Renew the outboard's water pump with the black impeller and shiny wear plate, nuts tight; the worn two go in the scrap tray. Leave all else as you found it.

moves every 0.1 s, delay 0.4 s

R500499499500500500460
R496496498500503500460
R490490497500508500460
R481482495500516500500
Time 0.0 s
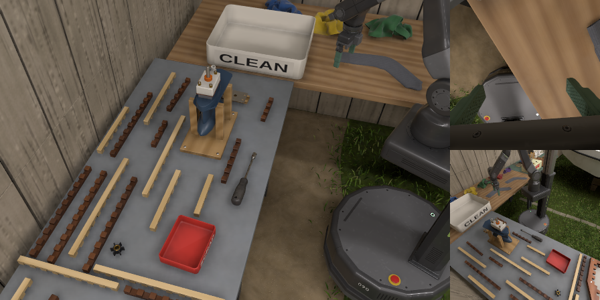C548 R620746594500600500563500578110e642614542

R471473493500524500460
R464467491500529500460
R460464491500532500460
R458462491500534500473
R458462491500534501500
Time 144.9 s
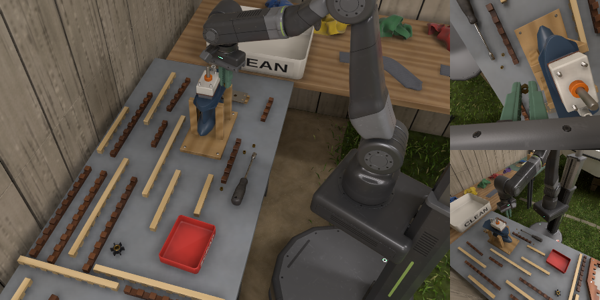C548 R507711502500600500429500571009e573605457

R510553484500540500500
R506556490500525500500
R504557495500510501500
R502551498500503501500
R501542500
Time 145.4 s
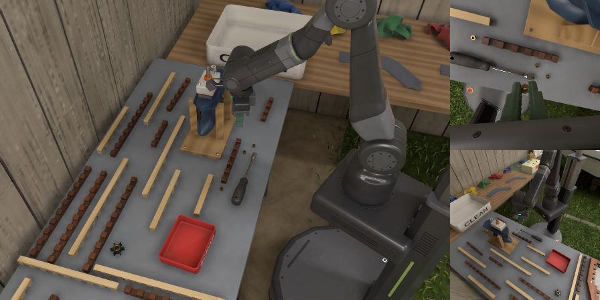C548 R516737486500600500510499600009e564609455

R501534500500501500500
R501527500
R501519500
R501513500
R501508500
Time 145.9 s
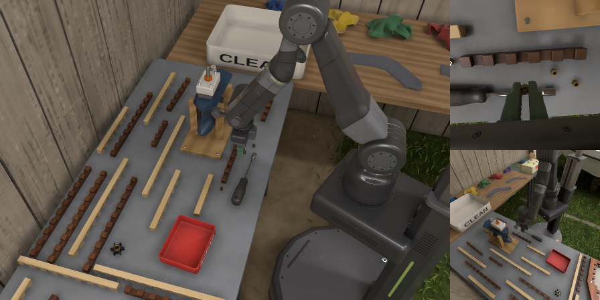C548 R517765484500600500526500597009e543623460

R501504500500500501515
R501501500
R501500500
hold
hold
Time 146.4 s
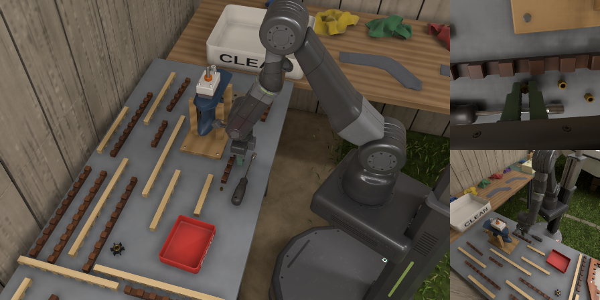C548 R517774484500600500527500596009e537628462

hold
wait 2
R501496500
R501491500
R501485500
R501481500500500500515
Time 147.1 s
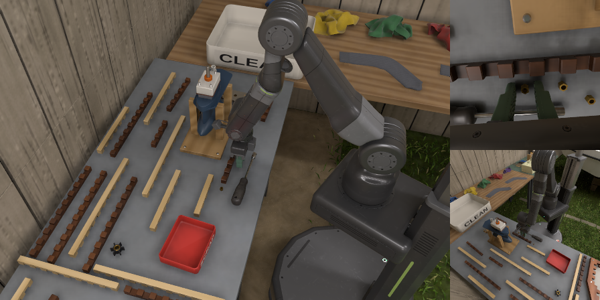C548 R517775484500600500527500596024e537628462

R501474499
R501466500
R501455500500501500500
R501446500500503500500
R499440501500508500500
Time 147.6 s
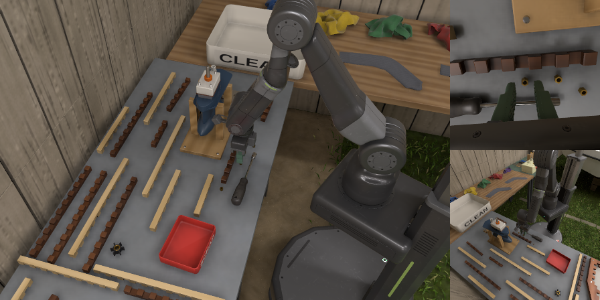C548 R517767484500600500527500596024e542624461

R498439504500515500500
R495441509500524500500
R491443514500532500500
R484448523499535499500
R478454531499535499500
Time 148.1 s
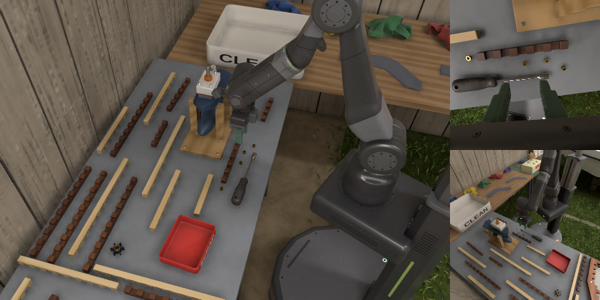C548 R517739485499600500536500593039e563609455

R474460537500535500500
R472463539500535500500
R471466540500534500500
R472471541500534500500
R475485537500531500500
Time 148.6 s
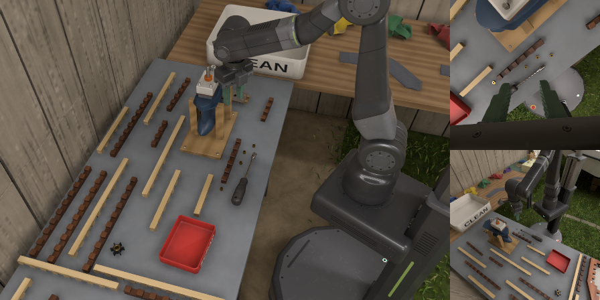C548 R507708499500600500586500550039e575604455

R478501531501527500500
R486516520501523500500
R494525509500519500500
R499526502500511501500
R501523500501504501500
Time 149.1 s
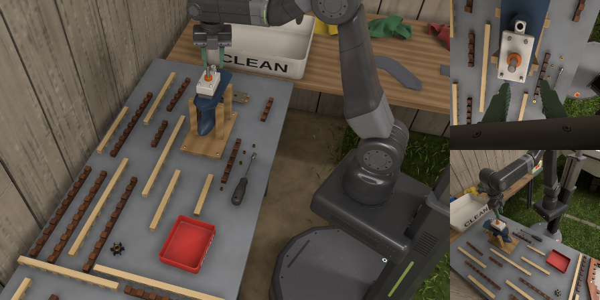C548 R492697519500600500600500492039e563611466

R501518499
R501512499
R501508500
R501505500500500500481
hold
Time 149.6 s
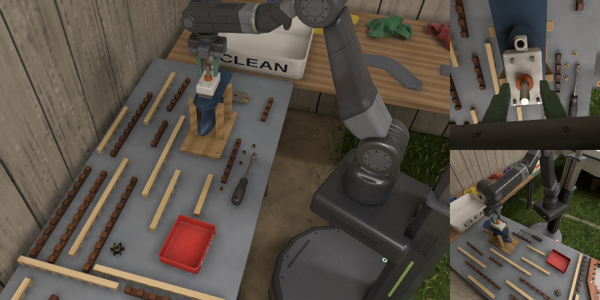C548 R490710522500600500596500473039e557615469

hold
hold
hold
hold
hold
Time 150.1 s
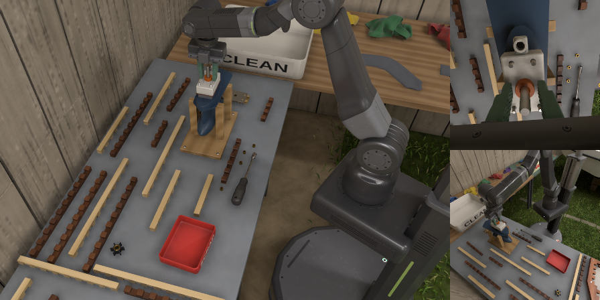C548 R490713522500600500596500473025e557616469

hold
R501498500
R501496500
R501493500
R501490499
R501486499
R501481500
R501474500
R501468500500498500500
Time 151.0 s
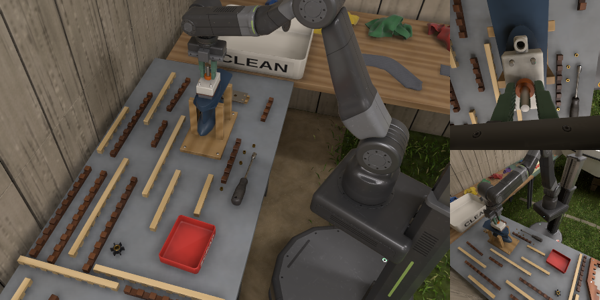C548 R490710522500600500596500473025e557615469

R503468501500492500500
R507474504500485500500
R516490512500480500500
R525507520500478500500
R535520527500475500500
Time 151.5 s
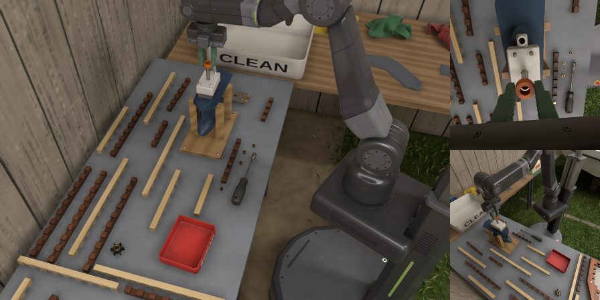C548 R490696522500600500598500478025e561612467

R542526532500471500500
R545529534500468500500
R544531534500468500500
R543532534501468500500
R542534533501467500500
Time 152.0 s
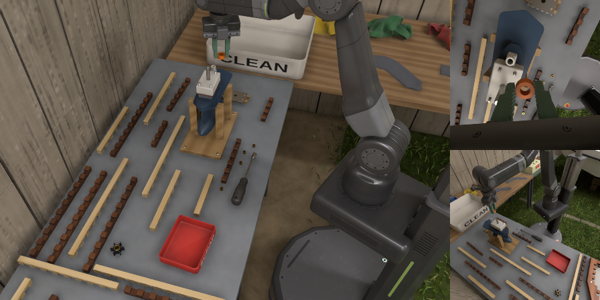C548 R505700534500600500597500524025e567611472

R539540528500467499500
R533546524501467499500
R524553518501467500500
R517558512500470500500
R509561507500481500500
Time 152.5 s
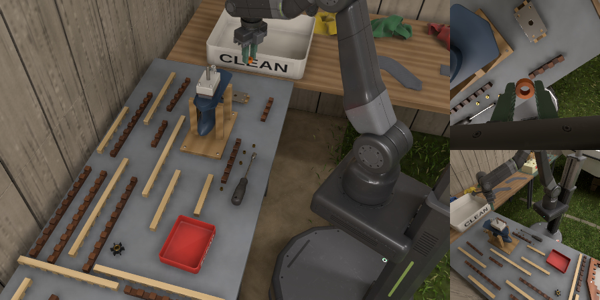C548 R526718552500600500569501572025e570613482

R504560503501493500500
R502553500501498500500
R501545499
R501535499
R500527499
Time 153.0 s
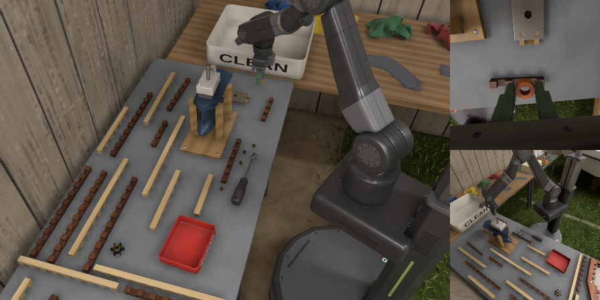C548 R536753560500600500527500596025e563628501

R500519499
R500513499
R500508499
R500505499500500500514
hold
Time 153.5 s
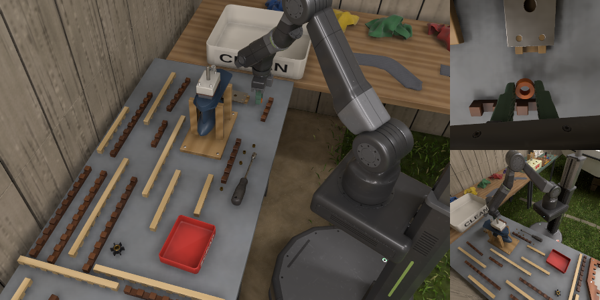C548 R537771560500600500527500596025e558637507

hold
hold
hold
hold
hold
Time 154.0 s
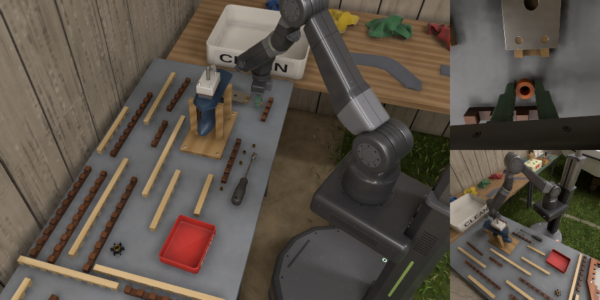C548 R537774560500600500527500596029e556640509

hold
hold
hold
R500499498
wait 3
R500496500
R500491500
R501485499
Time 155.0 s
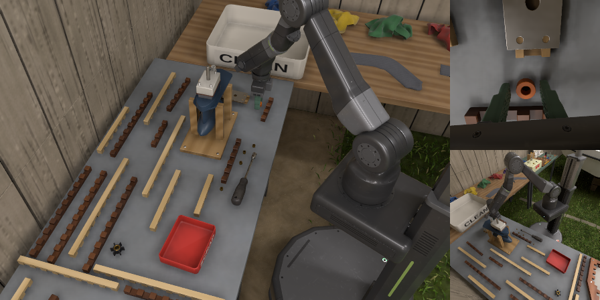C548 R536774559500600500527500596039e556640509

R501481498500500500530
R500475499
R500468500
R500457499500501500500
R500447499500502500500
R500442499500506500500
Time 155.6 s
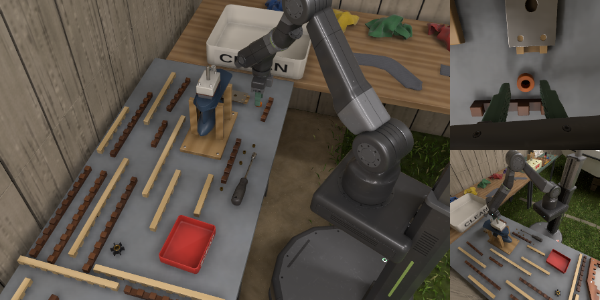C548 R536767559500600500527500596039e559635506

R499441498500511500500
R496442495500519500500
R491444491500526500500
R480451483500529500500
R470458476500530500500
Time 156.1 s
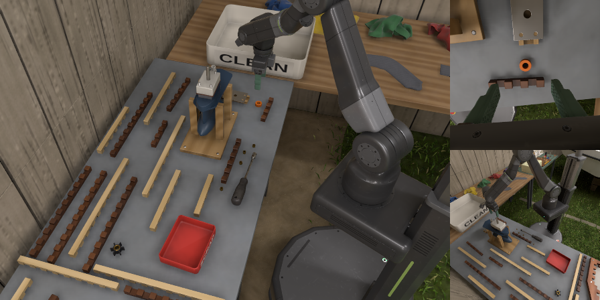C548 R536740559500600500533500594069e568620494

R464464471499530500500
R462468469500529500500
R461470467500528500500
R460471466499528500500
R459474467500529500500
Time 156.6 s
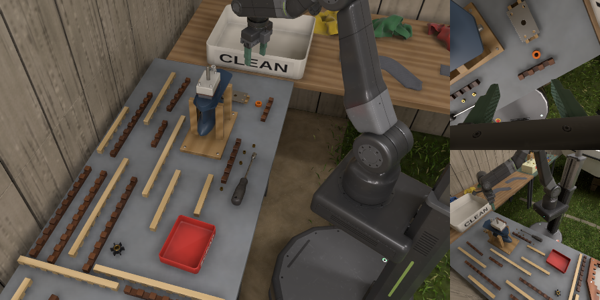C548 R526713551500600501575500566069e571612480

R459480467500529500500
R462490468500527501500
R467502472500525501500
R478515481500522501500
R489526490499519501500
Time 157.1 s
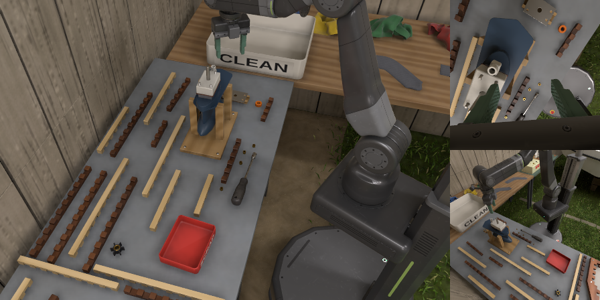C548 R503698532501600501599499516069e566611470

R497530497499512500500
R500530499
R501526499
R501519499
R501513500
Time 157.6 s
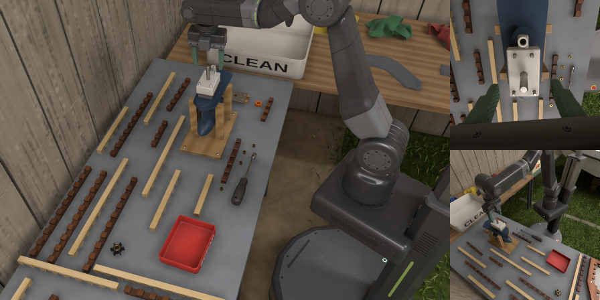C548 R490703522500600500597500477069e560614468

R501509500
R501506500
R501504500500500501460
R501501500500500501460
R501499500500500500460
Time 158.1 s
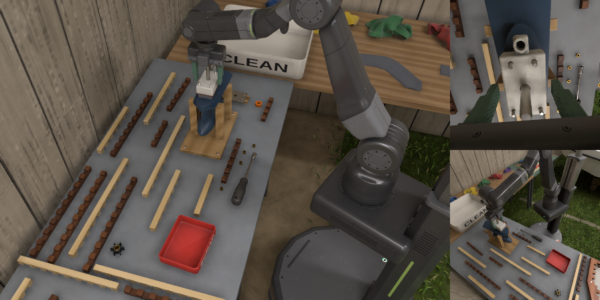C548 R490716521501600500596499473069e555617470

R501499499500500500460
R501499499501500500490
R501499500501500500490
R501500500500500500490
hold
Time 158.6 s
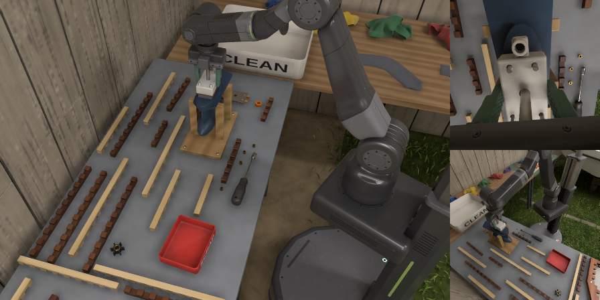C548 R490718522500600500596500473056e555617470

hold
hold
hold
R501498500
R501496500
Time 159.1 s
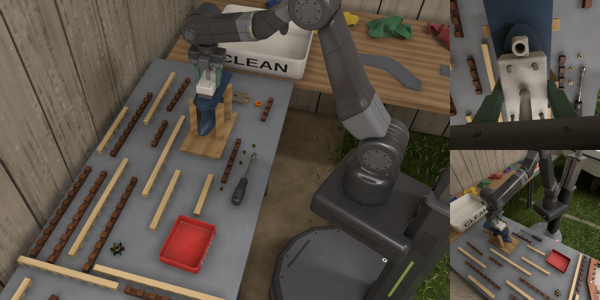C548 R490718522500600500596500473056e555617470

R501493499
R501490499
R501485500
R501480500
R501473500
R501467499
R501465499
R502465500500498500500
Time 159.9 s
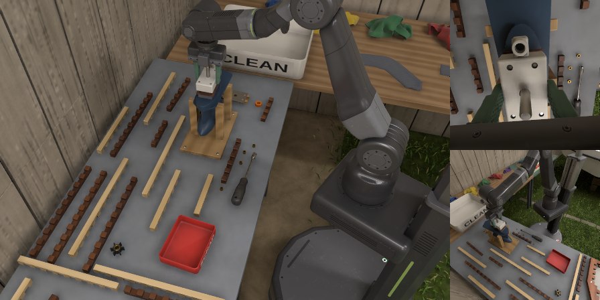C548 R490713522500600500596500473056e557615469

R506469500500487500500
R514474500500475500500
R528487499500467500500
R543501499500462500500
R551517499500458500500
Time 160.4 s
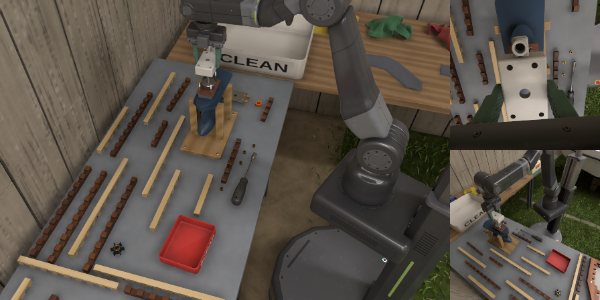C548 R490697521500600500597500475056e561613467

R553529499500454499500
R549540499500452499500
R544547499500453500500
R536553499500459500500
R527556499500467500500
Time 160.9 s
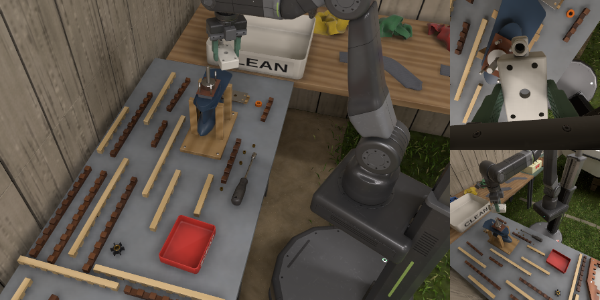C548 R510696521500600500589500546056e577605463

R516560500501480500500
R506563500501491500500
R501564499
R500562499500498500500
R501554499500498500500
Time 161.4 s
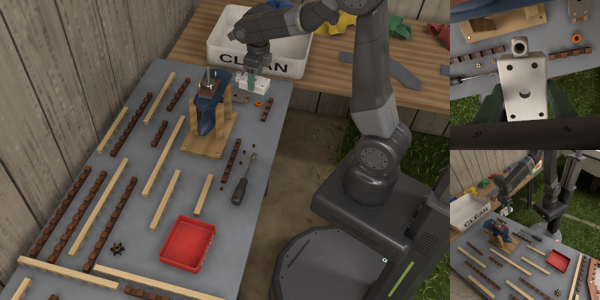C548 R530725522500600500533500594056e574607469

R501545499500498500500
R501535499
R500527500
R500519500
R501513500
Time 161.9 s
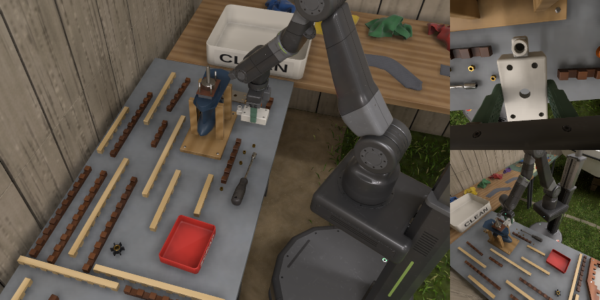C548 R531756522500600500527500596056e558619481

R501508499
R500504499500500500513
R500502499
hold
hold
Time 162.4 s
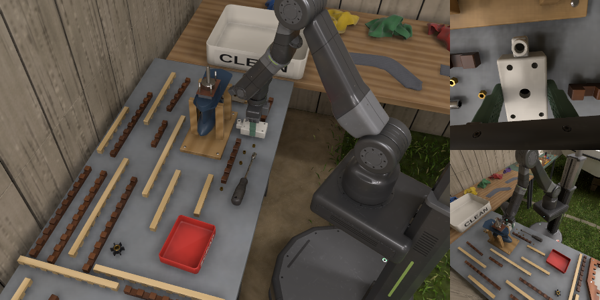C548 R531771522500600500526500597056e549629487

hold
R501499500
hold
hold
hold
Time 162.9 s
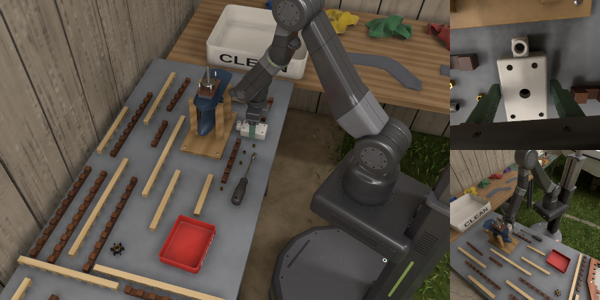C548 R531772521500600500526500597069e549629488

R501496499
R501492499
R500488499
R500485500
R500479500
R501473500500500501489
R501466499
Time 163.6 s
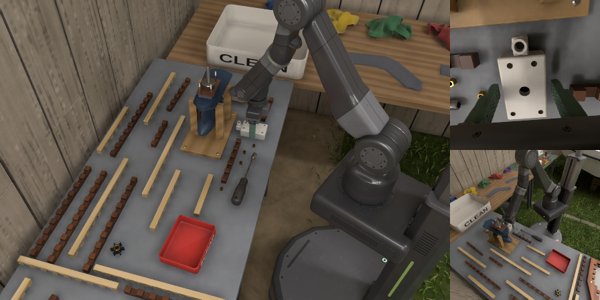C548 R531771521500600500526500597069e550628487

R501460499500502500500
R499451500500504499500
R497443500500507500500
R493440499500519500500
R488441500500531500500
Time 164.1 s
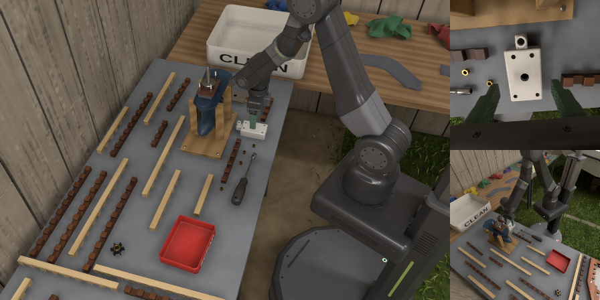C548 R531755521500600500527500596069e560617479

R480445500500535500500
R473448500500536500500
R466451500500537500500
R461455500499536500500
R459461500499534500500
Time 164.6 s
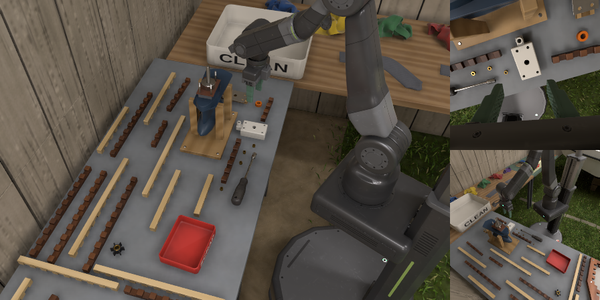C548 R526724522500600500559500581058e575606467

R459469500500533500500
R458483500500532500500
R460498500500530500500
R471515500500528500500
R485527500500524501500
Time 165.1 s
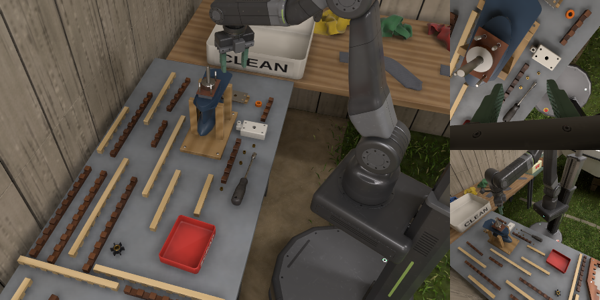C548 R508701521500600500595500532058e572607465

R495533500500514501500
R500534500
R501529500
R501523499
R501516499
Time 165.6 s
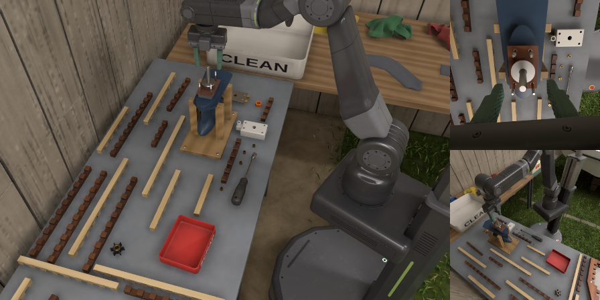C548 R490703521501600500597499477058e559614468

R501511500
R501506500
R501504500500500500480
hold
hold
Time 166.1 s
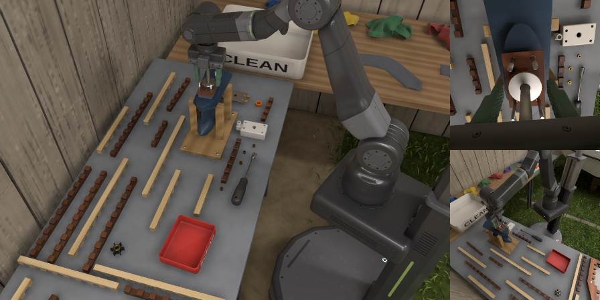C548 R490718521500600500596499474058e554617470

hold
hold
hold
hold
hold
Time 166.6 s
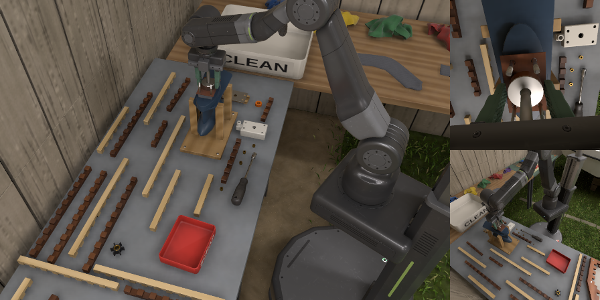C548 R490720522501600500596499474045e554618471

R501498499
R501496499
R501493500
R501491500
R501486500
R501481500
R501473499
R501468499
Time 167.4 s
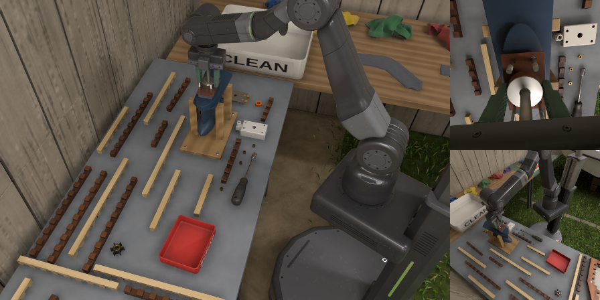C548 R490718522501600500596499474045e555617470

R501465500
R501465499500499500500
R500469496500490500500
R498475491500481500500
R496489480500476500500
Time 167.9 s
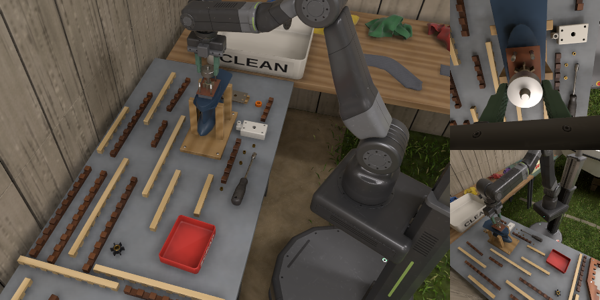C548 R490705521500600500597500474045e558614469

R493504469500473500500
R490519459500468500500
R488529454500464500500
R488534453500463500500
R489535454499463500500
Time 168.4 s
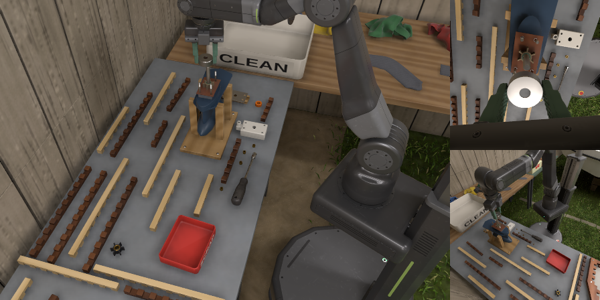C548 R488694513500600500600500509045e562611463

R489536455499463501500
R489538457500463501500
R491543462500462500500
R492547467499462500500
R494552474499465500500
